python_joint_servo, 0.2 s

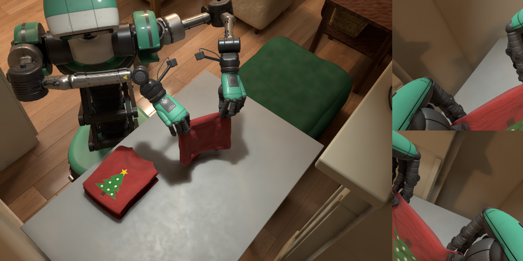R joints 131 -3 -90 81 76 -58 69, 512 261 1009, 7 28 -96, 86 47 20, 1, tips 15 37 124, 22 52 126, 3 55 125, -12 44 120, -28 49 110. L joints 90 106 -50 120 98 -59 24, 488 395 1013, 23 -16 -96, -97 -4 -22, 3, tips 16 -35 124, 21 -53 126, 5 -53 125, -13 -49 123, -28 -49 109. Torso joints 126. Base. Camera 1144 99 1952, -54 17 -83, 23 97 5
right.servo_j([2.281, -0.045, -1.566, 1.421, 1.320, -1.016, 1.213])
right.gripper.move(0.001)
right.move_thumb(0.015, 0.037, 0.124)
right.move_index(0.022, 0.052, 0.126)
right.move_middle(0.003, 0.055, 0.125)
right.move_ring(-0.012, 0.044, 0.120)
right.move_little(-0.028, 0.049, 0.110)
left.servo_j([1.579, 1.853, -0.868, 2.096, 1.702, -1.022, 0.420])
left.gripper.move(0.003)
left.move_thumb(0.016, -0.035, 0.124)
left.move_index(0.021, -0.053, 0.126)
left.move_middle(0.005, -0.053, 0.125)
left.move_ring(-0.013, -0.049, 0.123)
left.move_little(-0.028, -0.049, 0.109)
torso.move(0.126)
base.move(0.000, 0.000, 0.000)

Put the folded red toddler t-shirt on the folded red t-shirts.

right.servo_j([2.305, 0.012, -1.567, 1.534, 1.294, -1.073, 1.341])
right.gripper.move(0.000)
right.move_thumb(0.020, 0.073, 0.106)
right.move_index(0.019, 0.028, 0.114)
right.move_middle(0.004, 0.045, 0.121)
right.move_ring(-0.012, 0.044, 0.119)
right.move_little(-0.028, 0.049, 0.109)
left.servo_j([1.587, 1.828, -0.871, 2.086, 1.762, -1.023, 0.334])
left.gripper.move(0.000)
left.move_thumb(0.020, -0.072, 0.106)
left.move_index(0.019, -0.030, 0.115)
left.move_middle(0.005, -0.041, 0.120)
left.move_ring(-0.012, -0.047, 0.122)
left.move_little(-0.027, -0.049, 0.109)
